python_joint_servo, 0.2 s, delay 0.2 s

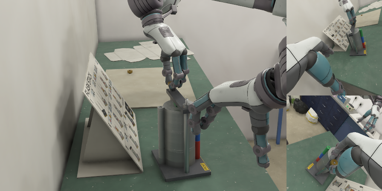R joints 128 29 -96 99 128 -64 -53, 617 80 244, 1 -2 -100, -43 90 -2, 16, tips 22 41 153, 34 76 154, 9 77 154. L joints 84 99 -54 107 134 -61 -46, 551 501 262, 3 -23 -97, -66 73 -19, 119, tips 22 14 152, 30 -130 154, 6 -130 154. Torso joints 449. Base. Camera 735 1163 620, -3 -93 -36, -100 4 -4
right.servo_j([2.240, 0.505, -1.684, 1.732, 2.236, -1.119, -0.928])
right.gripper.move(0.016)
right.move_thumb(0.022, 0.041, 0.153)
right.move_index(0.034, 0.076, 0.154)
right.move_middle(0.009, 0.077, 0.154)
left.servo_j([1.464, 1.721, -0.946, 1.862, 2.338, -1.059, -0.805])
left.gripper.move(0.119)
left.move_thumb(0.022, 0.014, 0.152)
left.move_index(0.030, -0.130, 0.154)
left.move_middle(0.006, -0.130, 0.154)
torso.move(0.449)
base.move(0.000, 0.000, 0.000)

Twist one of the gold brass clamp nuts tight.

right.servo_j([2.445, 0.575, -1.910, 1.952, 1.939, -0.711, -0.137])
right.gripper.move(0.001)
right.move_thumb(0.023, 0.055, 0.149)
right.move_index(0.033, 0.069, 0.152)
right.move_middle(0.008, 0.070, 0.151)
left.servo_j([1.462, 1.719, -0.947, 1.861, 2.335, -1.059, -0.804])
torso.move(0.450)
